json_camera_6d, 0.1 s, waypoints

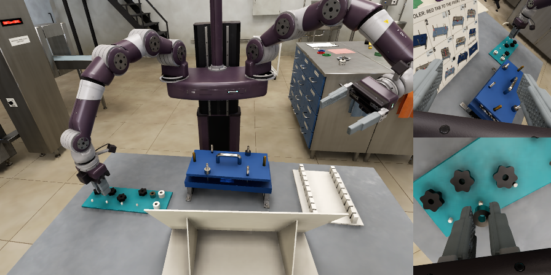R -369 187 832, 10 80 60, 87 22 -44, 20. L 339 -58 599, -87 48 6, -35 -70 62, 94. Base. Camera 651, -4 -85 -52
{"right": {"position": [-0.369, 0.187, 0.832], "rotation": [0.478, -0.566, 0.672, 0.872, 0.218, -0.437], "gripper": 0.020}, "left": {"position": [0.339, -0.058, 0.599], "rotation": [-0.341, -0.523, -0.781, -0.349, -0.701, 0.622], "gripper": 0.094}, "base": [0.000, 0.000, 0.000]}

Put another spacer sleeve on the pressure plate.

{"right": {"position": [-0.301, 0.122, 0.794], "rotation": [0.473, -0.574, 0.669, 0.875, 0.219, -0.431], "gripper": 0.000}, "left": {"position": [0.339, -0.058, 0.599], "rotation": [-0.344, -0.523, -0.780, -0.347, -0.701, 0.623], "gripper": 0.094}, "base": [0.000, 0.000, 0.000]}
